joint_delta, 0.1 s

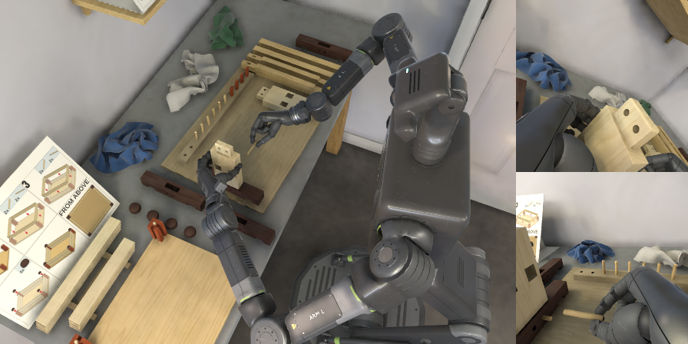R joints 51 76 -85 127 -19 -34 141, 438 -219 84, 39 61 -69, 92 -31 24, 0, tips 15 39 124, 16 58 125, 7 44 67, -10 41 60, -22 41 54. L joints 47 27 -56 94 87 -27 44, 492 -77 158, -24 -93 -27, -97 25 -1, 74, tips 16 -3 125, 22 -92 125, 5 -92 125, -11 -92 122, -28 -90 109. Torso joints 288. Base. Camera 183 617 1223, 16 -53 -83, -97 -25 -3

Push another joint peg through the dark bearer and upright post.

R500500501498500502500501t500504499i500496499m500500500r500500500l501500499 L498500498498500499496485t496466496i498519500m499510499r500505500 B500500500
